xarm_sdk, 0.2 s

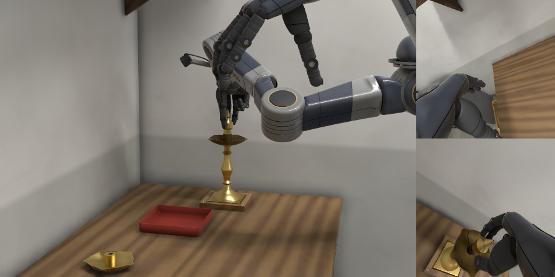R 458 -555 233, 0 -1 -100, -40 -91 2, 39, tips 15 20 124, 24 73 126, 6 73 126, -10 40 66, -22 39 60. L 501 329 445, 0 0 -100, -100 0 0, 96, tips 15 12 123, 21 -106 124, 4 -106 125, -13 -107 122, -28 -104 102. Base. Camera 637 1106 528, -7 -98 -20, -100 7 1
right.set_servo_cartesian([458.3, -555.4, 233.4, 179.1, -0.1, -23.9])
right.set_gripper_position(342)
right.move_thumb(14.8, 19.8, 124.2)
right.move_index(24.0, 73.3, 125.8)
right.move_middle(6.0, 73.5, 125.6)
right.move_ring(-9.9, 39.8, 66.1)
right.move_little(-21.7, 39.0, 59.9)
left.set_servo_cartesian([501.1, 328.7, 445.0, 179.9, -0.1, -90.0])
left.set_gripper_position(850)
left.move_thumb(15.0, 12.0, 123.1)
left.move_index(21.1, -105.6, 124.2)
left.move_middle(4.0, -106.2, 125.3)
left.move_ring(-12.6, -106.9, 121.5)
left.move_little(-28.1, -104.4, 102.2)
base.move(0.0, 0.0, 0.0)

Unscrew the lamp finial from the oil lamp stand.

right.set_servo_cartesian([457.8, -555.2, 230.5, 179.9, 0.1, -25.7])
right.set_gripper_position(343)
right.move_thumb(15.0, 19.5, 124.5)
right.move_index(23.5, 72.9, 125.7)
right.move_middle(6.0, 73.4, 125.2)
right.move_ring(-9.9, 39.6, 65.7)
right.move_little(-21.5, 38.9, 59.4)
left.set_servo_cartesian([500.9, 328.9, 445.0, 179.8, -0.1, -90.0])
base.move(-0.2, -0.1, 0.0)
